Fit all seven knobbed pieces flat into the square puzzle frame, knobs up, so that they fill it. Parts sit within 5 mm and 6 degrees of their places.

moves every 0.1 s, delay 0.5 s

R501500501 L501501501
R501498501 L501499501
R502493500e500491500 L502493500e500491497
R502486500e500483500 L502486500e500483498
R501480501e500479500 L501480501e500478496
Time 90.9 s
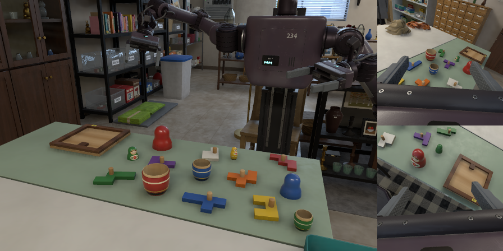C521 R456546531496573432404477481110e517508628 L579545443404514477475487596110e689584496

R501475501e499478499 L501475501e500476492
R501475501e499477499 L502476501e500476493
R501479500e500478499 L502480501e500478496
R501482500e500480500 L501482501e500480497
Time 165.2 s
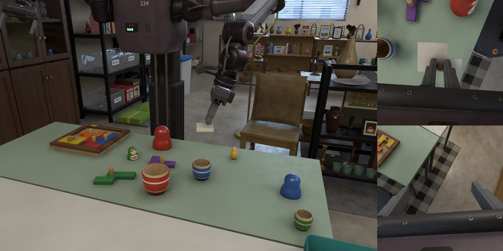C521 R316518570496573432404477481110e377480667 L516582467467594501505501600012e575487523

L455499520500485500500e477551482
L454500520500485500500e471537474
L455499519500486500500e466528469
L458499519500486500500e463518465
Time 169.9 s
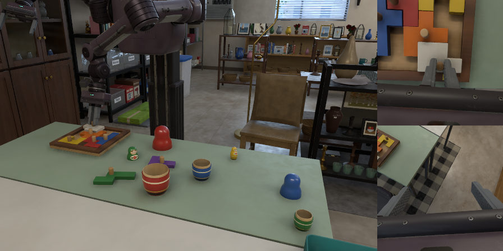C521 R316518570496573432404478481110e377481667 L406604513487594468408500538012e465501495

L501501500
hold
hold
hold
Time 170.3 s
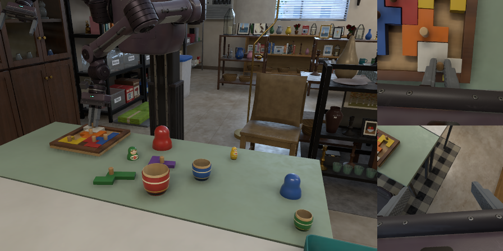C521 R316518570496573432404478481110e377481667 L406606513488594468407500537012e464502496

L501501501
L501502501
hold
hold
L501502501500500500515
L501502501500500500511
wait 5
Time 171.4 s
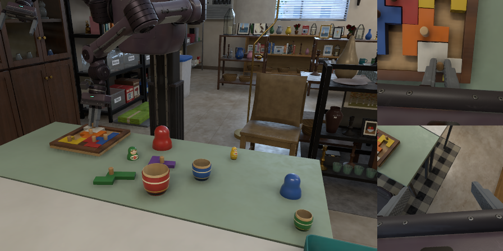C521 R316518570496573432404478481110e377481667 L406606513488594468407500536012e464503496

hold
hold
hold
L503487497500501500500
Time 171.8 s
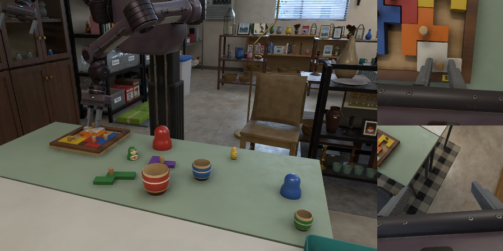C521 R316518570496573432404478481110e377481667 L406606513488594468407501537023e464503496

L505475492500503500500
L511478480499509501500
L517488467498515501518
L520494461498517502500
L520497460498517502500
L520499461498518502500e543482487
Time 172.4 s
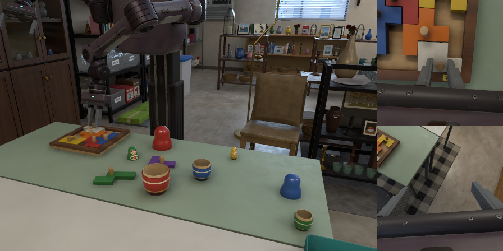C521 R316518570496573432404478481110e377481667 L407604513488594468407501537023e465501495

L520500461499518502500
L520499461499518502500
L520499461498518502500e549502494
L520500461498518502500e553511497
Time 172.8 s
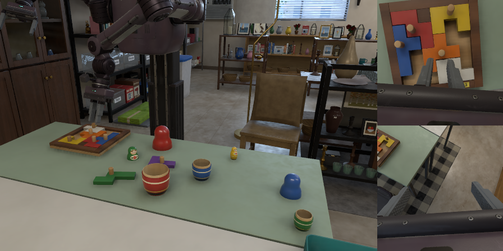C521 R316518570496573432404478481110e377481667 L413597500480593469416500554029e479493487

L521502461499518502500e546515500
L520501461499518502500e539511503
L521502461499518502500e532512504
L520502462499518503500
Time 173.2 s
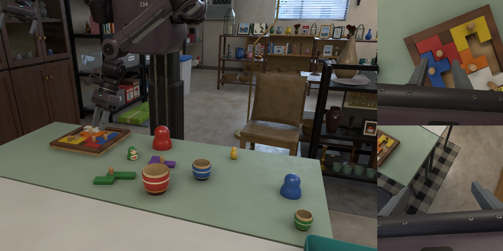C521 R316518570496573432404478481110e377480667 L421596482470592474434500575041e499487482

L521502462499517503500
L521502461499517503500
L521503462499518502500e502506499
L521503463499518502500e496509499
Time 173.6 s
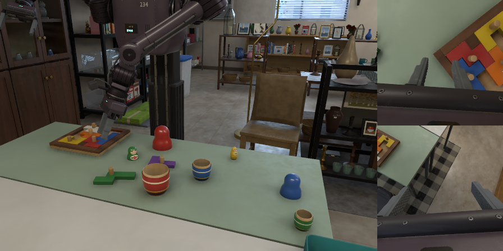C521 R316518570496573432404478481110e377481667 L430596464461590482457500590041e520492482

L520503465500516502500e487505497
L517502471500514502500
L513502478500511502500
L508502488500506501500
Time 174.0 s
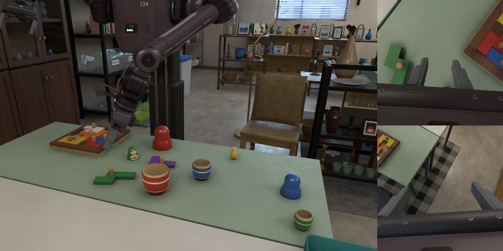C521 R316518570496573432404478481110e377480667 L439597447454588492482500598041e526495483

hold
hold
hold
L496508501
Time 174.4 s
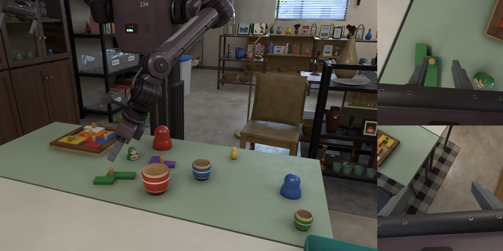C521 R316518570496573432404478481110e377480667 L447598432451587504507500600041e522498482

L491516502
L491519502499499500500
L493517501499499500500
L495515501
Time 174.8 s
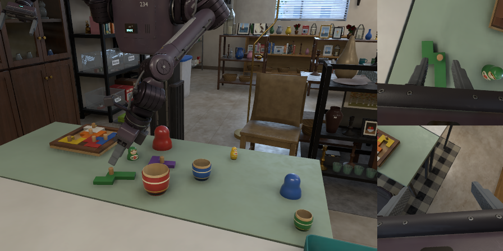C521 R316518570496573432404478481110e377480667 L449598428450587507513500599041e520499482

L497511502
L500506501
hold
hold
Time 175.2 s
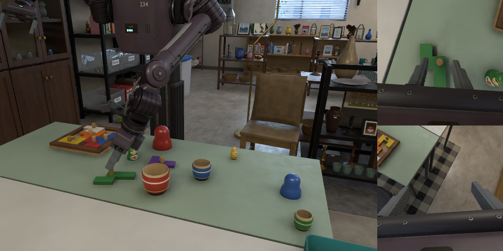C521 R316518570496573432404478481110e377480667 L445603429450587506512500599041e516503482

L501500501500500500460
L501500500500500500460
L501501500500500500460
hold
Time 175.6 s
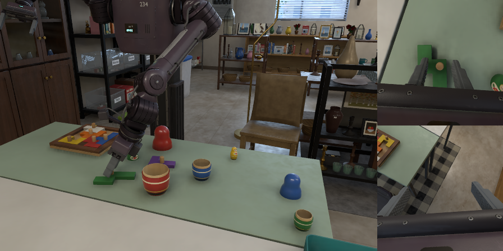C521 R316518570496573432404478481110e377480667 L444608429450587506512500599041e514506482

hold
L501500501500500500471
hold
hold
L501500500
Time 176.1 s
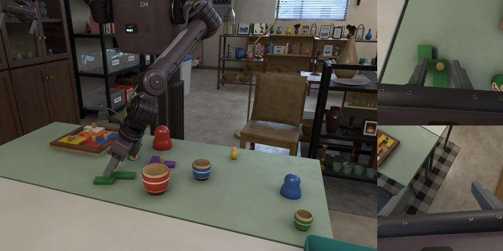C521 R316518570496573432404478481110e377480667 L444608429451587506512500599041e513506482

L501495500
L501490500
L501485501
L501481501
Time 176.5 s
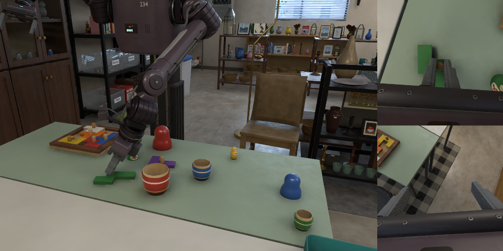C521 R316518570496573432404478481110e377480667 L444608429451587506512500599013e513506482

L502482500
L501486501
L501493501
L501498500
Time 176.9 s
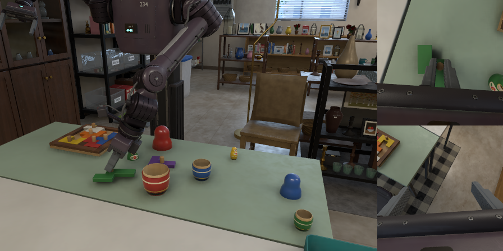C521 R316518570496573432404478481110e377480667 L444605429451587506512500599013e514504482

hold
hold
L495493508500496500500
L488487517500491500500
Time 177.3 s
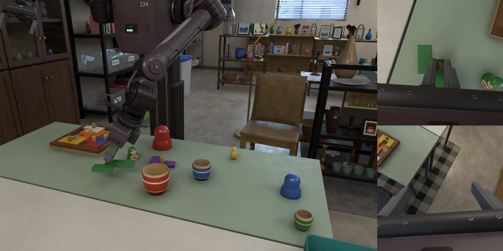C521 R316518570496573432404478481110e377480667 L444598429451587506512500599013e517499482

L482488525500487500500
L477494530500484501500
L475497532500483501500
L475498532500483500500
L475499532500482500500
